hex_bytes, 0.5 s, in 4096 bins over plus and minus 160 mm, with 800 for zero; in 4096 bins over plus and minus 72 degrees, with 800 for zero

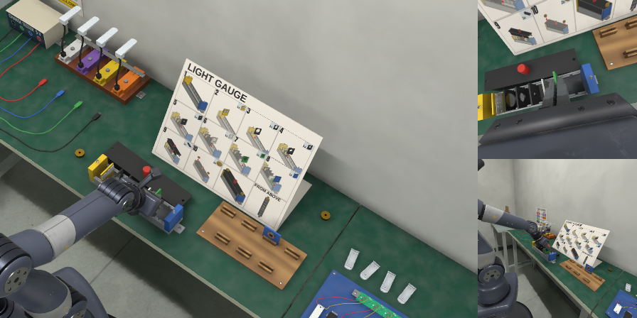R -81 1455 907, 35 78 51, 82 0 -57, 3. Base. Camera 1536, 8 81 58, 100 -9 0

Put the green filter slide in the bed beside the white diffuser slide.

76C7FE8B8800800800FF5800800800
